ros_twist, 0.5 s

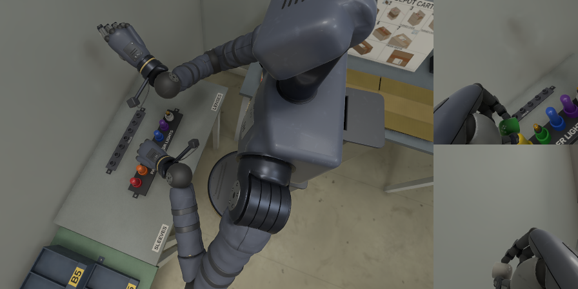R 558 -126 1305, 80 -55 -24, 32 4 95, 10, tips 15 29 124, 15 64 125, 7 45 62, -10 43 56, -22 42 51. L 421 97 1036, 32 -23 -92, -87 30 -38, 12, tips 16 -27 124, 15 -62 125, 7 -45 63, -11 -43 56, -22 -42 51. Base. Camera 144 284 1777, 8 -33 -94, -97 -24 0

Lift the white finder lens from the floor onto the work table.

right_twist: {linear: {x: -0.008, y: -0.035, z: -0.206}, angular: {x: -0.29, y: 0.48, z: 0.14}}
right_gripper: {position: 0.000}
right_thumb: {thumb_x: 0.000, thumb_y: 0.000, thumb_z: 0.000}
right_index: {index_x: 0.000, index_y: 0.000, index_z: 0.000}
right_middle: {middle_x: 0.000, middle_y: 0.000, middle_z: 0.000}
right_ring: {ring_x: 0.000, ring_y: 0.000, ring_z: 0.000}
right_little: {little_x: 0.000, little_y: 0.000, little_z: 0.000}
left_twist: {linear: {x: -0.028, y: 0.040, z: -0.048}, angular: {x: 0.49, y: -0.12, z: -0.18}}
left_gripper: {position: 0.000}
left_thumb: {thumb_x: 0.000, thumb_y: 0.000, thumb_z: 0.000}
left_index: {index_x: 0.000, index_y: 0.000, index_z: 0.000}
left_middle: {middle_x: 0.000, middle_y: 0.000, middle_z: 0.000}
left_ring: {ring_x: 0.000, ring_y: 0.000, ring_z: 0.000}
left_little: {little_x: 0.000, little_y: 0.000, little_z: 0.000}
cmd_vel: {linear: {x: 0.000, y: 0.000}, angular: {z: 0.000}}
